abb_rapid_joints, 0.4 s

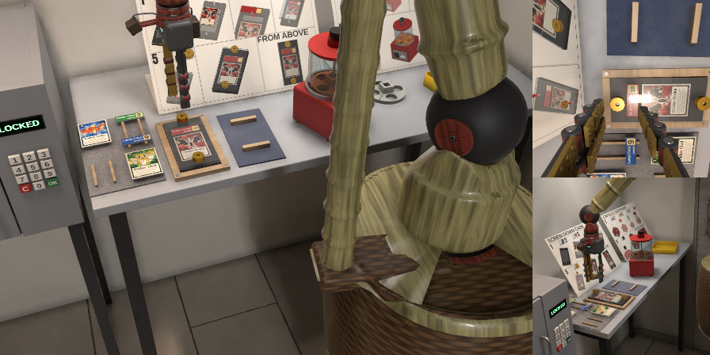R joints -40 23 30 80 1 46 116, 514 408 98, 0 1 -100, -97 -23 0, 45. Torso joints 244. Camera -567 368 775, 75 -10 -65, -13 -99 0
MoveAbsJ [-39.8,23.4,29.6,80.0,0.8,46.2,115.8], vmax, fine, tool0;
g_MoveTo 45.1;
Set_torso [243.9];

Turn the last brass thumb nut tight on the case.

MoveAbsJ [-39.9,13.5,29.3,87.3,0.8,49.5,115.9], vmax, fine, tool0;
